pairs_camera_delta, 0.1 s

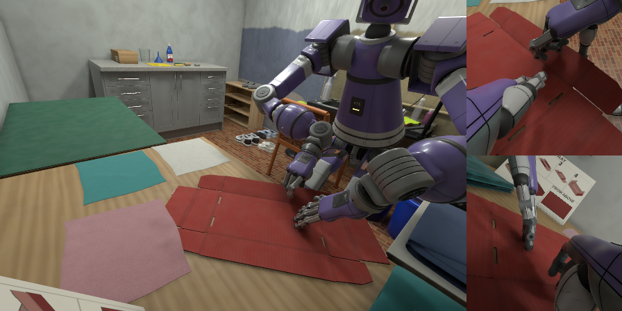R 182 126 649, -26 93 24, -59 4 -80, 30, tips 17 16 108, 16 78 107, 6 44 74, -10 40 66. L 264 171 523, 39 75 54, 83 -4 -56, 30, tips 56 -104 75, 27 -144 97, 5 -154 102, -18 -145 97. Base. Camera 406, 8 -88 -46

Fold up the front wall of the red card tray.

R: position x=-4 y=-7 z=-7 rotation rx=+1.7 ry=+0.2 rz=-1.1 grip=-1 thumb thumb_x=+0 thumb_y=+1 thumb_z=-1 index index_x=+0 index_y=+0 index_z=+0 middle middle_x=+0 middle_y=+0 middle_z=+0 ring ring_x=+0 ring_y=+0 ring_z=+0 | L: position x=+4 y=+4 z=+5 rotation rx=-0.2 ry=+2.0 rz=-2.0 grip=-1 thumb thumb_x=+0 thumb_y=+0 thumb_z=+0 index index_x=+0 index_y=+1 index_z=+0 middle middle_x=-2 middle_y=+3 middle_z=+3 ring ring_x=+1 ring_y=+5 ring_z=+5 | base forward=+0 left=+0 turn_left=+0.0
